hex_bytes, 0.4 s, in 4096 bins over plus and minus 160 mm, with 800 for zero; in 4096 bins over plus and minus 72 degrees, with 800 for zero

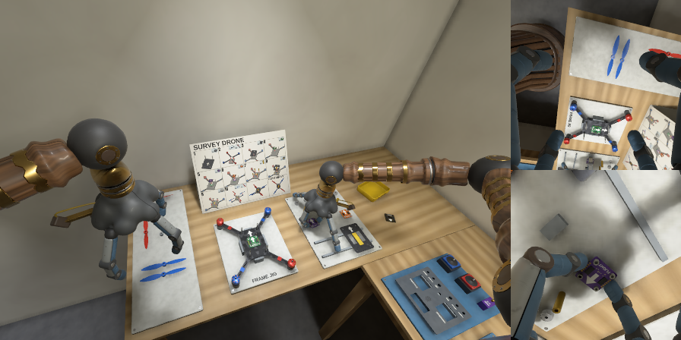R 291 834 604, 0 100 0, -90 0 -44, 39, tips 0 -29 179, 146 0 157, 0 30 179, -146 0 157. L -240 532 317, 0 100 0, -97 0 23, 150, tips 0 85 179, 85 0 179, 0 -85 179, -85 0 179. Base. Camera 852, 4 68 74, 100 -6 0

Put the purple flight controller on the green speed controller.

7FB7FF7A1800800800E198008307EB7728008698007B47D38778008708008008008008008003B8800800800800800800800800800800800800800800800
